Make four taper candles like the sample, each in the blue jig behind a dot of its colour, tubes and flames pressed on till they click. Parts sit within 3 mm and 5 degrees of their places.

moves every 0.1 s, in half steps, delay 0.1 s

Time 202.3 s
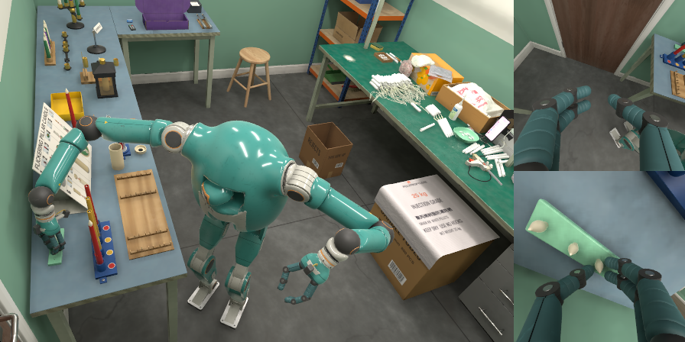C543 R356809452500599485586492449013t500484645i512515646m488514647e377727528 L558748388439573469443486581024t500521645i512480646m488480646e642744448

Rt500504500i500495500m500495500
Rt500504500i500495500m500495500
Rt500499500i500501500m500495500
Rt500503499i500497499m500498499
Rt500506497i500494497m500497498
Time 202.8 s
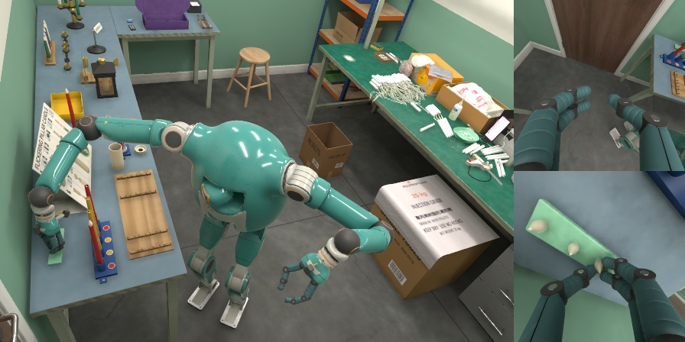C543 R356809452500599485586492449004t500488646i512511647m488507647e377727528 L558748388439573469443486581024t500521645i512480646m488480646e642744448

Rt500510496i500491497m500495497
Ri500491496
hold
Ri500489496
hold
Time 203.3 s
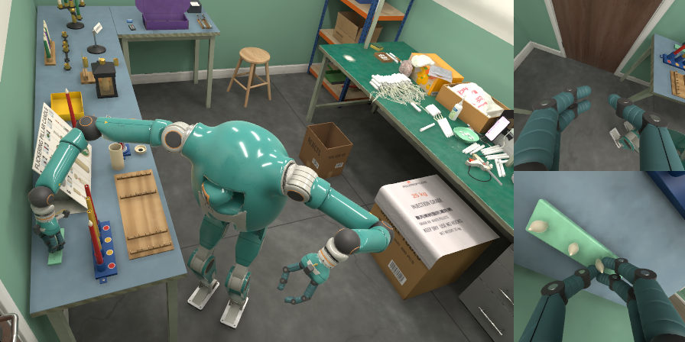C543 R356809452500599485586492449000t500491645i512511647m488502644e377727528 L558748388439573469443486581024t500521645i512480646m488480646e642744448

hold
R500490500
R500476500
R503456499500502500500
R507438494502504501500
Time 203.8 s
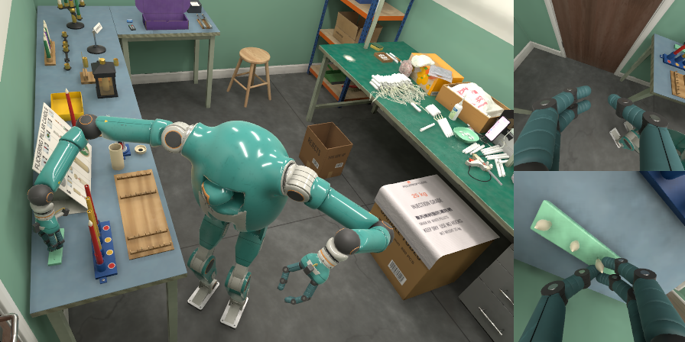C543 R356806452500599485586492449000t500491645i512511647m488502644e377726528 L558748388439573469443486581024t500521645i512480646m488480646e642744448

R515420482503508503500
R524410470506512507500
R531404467506512507500
R538404467506512507500
R544406478505508504500
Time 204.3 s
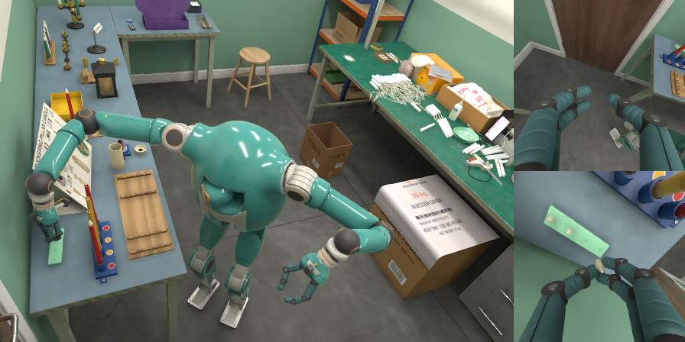C543 R362783445494599489581498441000t500491645i512511647m488502644e377718526 L558748388439573469443486581024t500521645i512480646m488480646e642744448

R554406488
R559410501500498500500
R565414509498492499500
R567418516497488497500
R568420519498488495500
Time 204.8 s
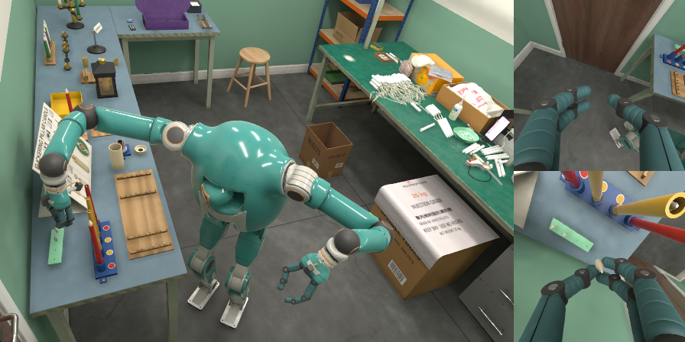C543 R377759444493599489582499442000t500491645i512511647m488502644e378711524 L558748388439573469443486581024t500521645i512480646m488480646e642744448

R569422521498488493500
R567428521496486494500
R557450519498488495500
R544476514498492495500
R525502507
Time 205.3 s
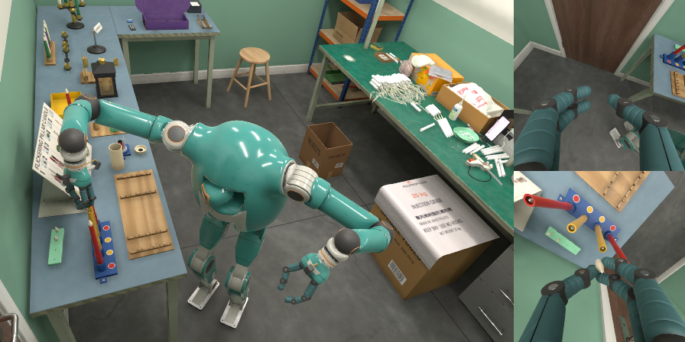C543 R394741449499599486587494451000t500491645i512511647m488502644e379704527 L558748389439573469443486581024t500521645i512480646m488480646e642744448

R508516503501498498500
R500514500
hold
hold
hold
Rt500506498i500488495
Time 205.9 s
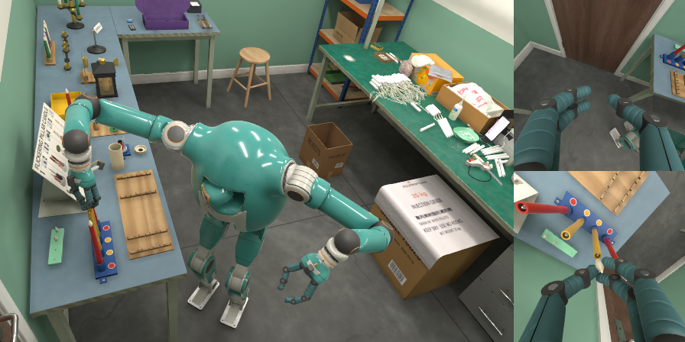C543 R396743450500599485588493453000t500491645i512511647m488502644e379704529 L558748388439573469443486581024t500521645i512480646m488480646e642744448

hold
hold
R500504500499500497500
R499508502496500492500
R497512503496500488500
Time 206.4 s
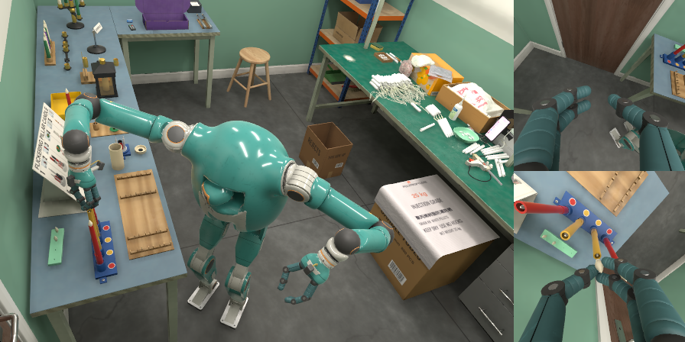C543 R396744450502599485588491453000t500490645i512511647m488502644e379704529 L558748388439573469443486581024t500521645i512480646m488480646e642744448

R495514502495500485500
R497516501496500488500
R498516499498500493500
R500516500
R500514500
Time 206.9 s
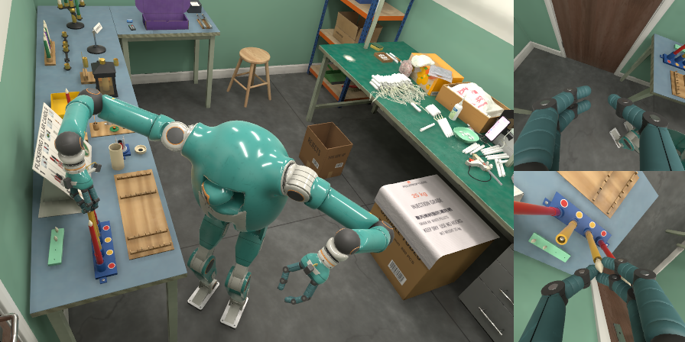C543 R396748450511598482586482453000t500490645i512511647m488502644e380702534 L558748389439573469443486581024t500521645i512480646m488480646e642744448

R500512500
R500510500
R500510500
R500512500
R500512500
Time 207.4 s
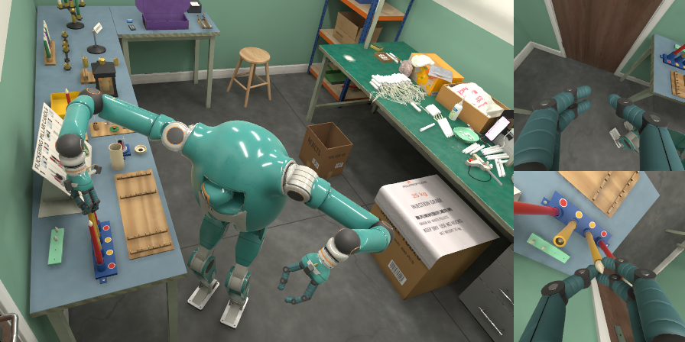C543 R396749450511598481586481453000t500491645i512511647m488502644e380702534 L558748389439573469443486581024t500521645i512480646m488480646e642744448

hold
R500506500
R500500500
hold
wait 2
Rt500503499i500494498
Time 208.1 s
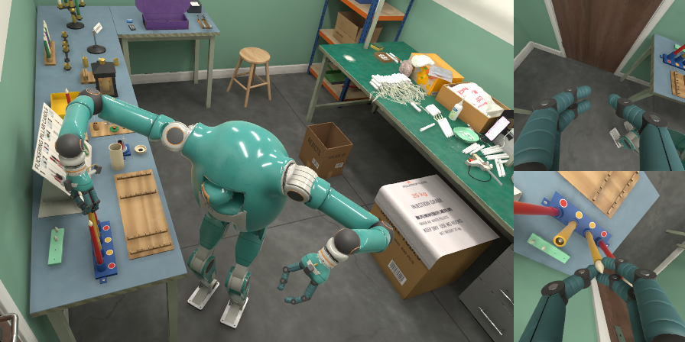C543 R396749450511598482586482453000t500490645i512511647m488502644e380702534 L558748389439573469443486581024t500521645i512480646m488480646e642744448

Rt500501500i500499500m500500501
Rt500498500i500501500m500502500
Rt500497500i500503500m500503500
Rt500496500i500503500m500505500
Rt500492500i500508499m500512501
Rt500492500m500513501
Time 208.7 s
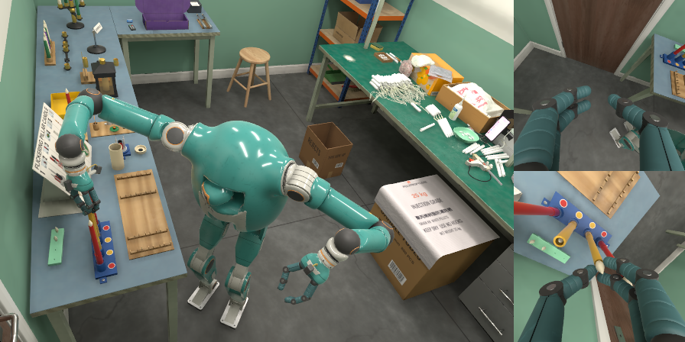C543 R396749450511598482586482453005t500487645i512514647m488504644e380702534 L558748388439573469443486581024t500521645i512480646m488480646e642744448

Ri500504499m500511501
Ri500501500m500507501
Rm500504501
R500494500
R500486500
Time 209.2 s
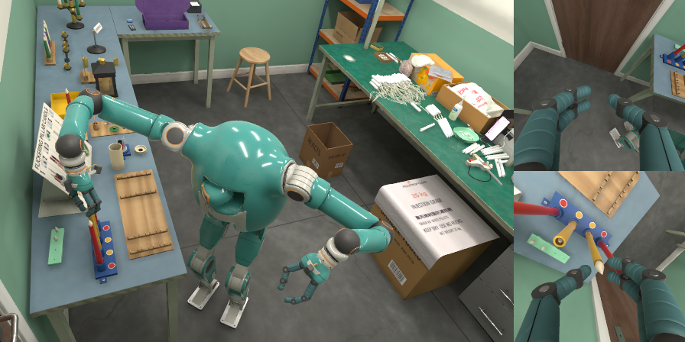C543 R396749450511598482586482453022t500480645i512520646m488518646e380702534 L558748388439573469443486581024t500521645i512480646m488480646e642744448

R497470501
R493452502499502497500
R470460506499506497500
R438488513500512496500
R421526518500514496500
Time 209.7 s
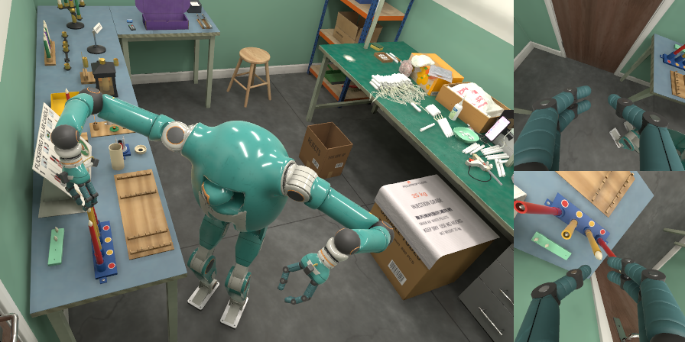C543 R393741450511597481585480452023t500479645i512520646m488519646e381701534 L558748388439573469443486581024t500521645i512480646m488480646e642744448

R423556518500510500500
R432576517502504505500
R439584516502502507500
R443588515502500507500
R445590516504498508500
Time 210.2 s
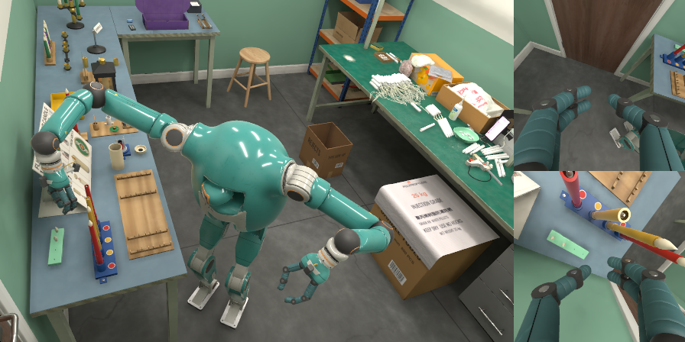C543 R374756455509598481582481445023t500479645i512520646m488519646e383698540 L558748388439573469443486581024t500521645i512480646m488480646e642744448

R448590515503496510500
R448588515501496509500
R450588515501496509500
R450590515504496508500
R459582513502498507500e490534486
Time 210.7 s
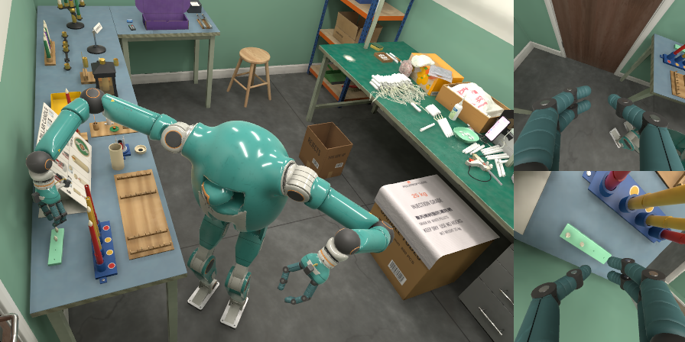C543 R359780460503599483584488448023t500479645i512520646m488519646e381705538 L558748388439573469443486581024t500521645i512480646m488480646e642744448

R474572507e492528486
R489554502501500503500
R496538500
R500522500
R500506500499500502500
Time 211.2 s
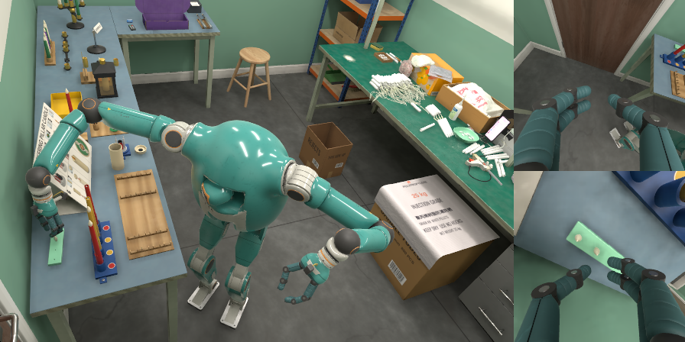C543 R353797462500599485585492449023t500479645i512520646m488519646e379713535 L558748388439573469443487581024t500521645i512480646m488480646e642744448

hold
hold
R500500500
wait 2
R500506500
R500514500
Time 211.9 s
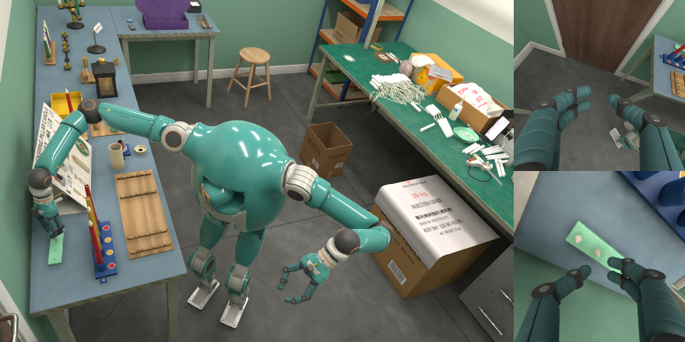C543 R353798462499599485585492449023t500479645i512520646m488519646e379713535 L558748388439573469443486581024t500521645i512480646m488480646e642744448

R500526500
R500534500
R500536500
R500534500
R500526500
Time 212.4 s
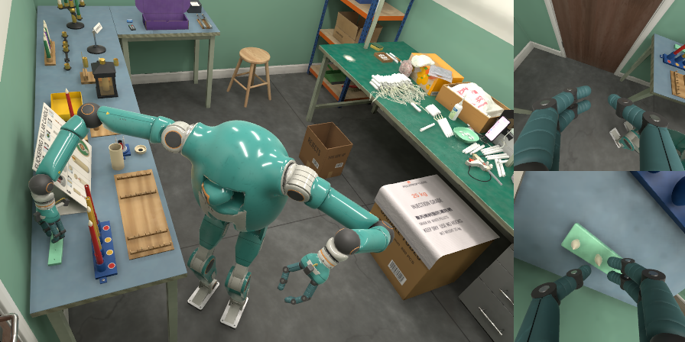C543 R353806462500599485585492449023t500479645i512520646m488519646e378717534 L558748388439573469443486581024t500521645i512480646m488480646e642744448

R500518500
R500508500
hold
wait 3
Rt500504500i500495500m500496500
hold
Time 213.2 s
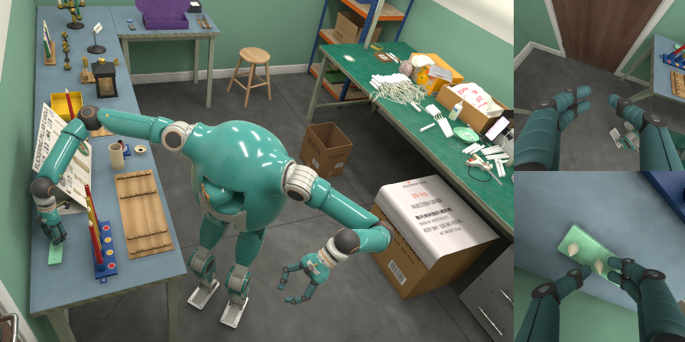C543 R353809462500599485585493449023t500480645i512519646m488519646e378719534 L558748388439573469443486581024t500521645i512480646m488480646e642744448

Rt500504500
Rt500504500i500495500m500496500
Rt500504500i500495500m500496500
Rt500504500i500495500
Rt500504500i500495500m500496500
